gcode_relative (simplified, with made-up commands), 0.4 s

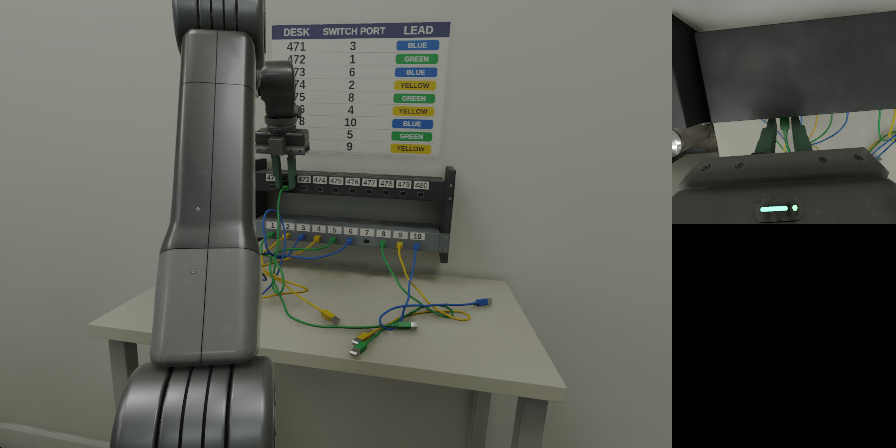R 605 337 1025, 22 8 -97, 34 -94 0, 20. Base. Camera -145 -244 1144, 84 50 -22, 51 -86 3

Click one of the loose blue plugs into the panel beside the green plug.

G91 G1 X-15.8 Y-5.5 Z18.2 A0.1 B-0.1 C0.7 S20.4
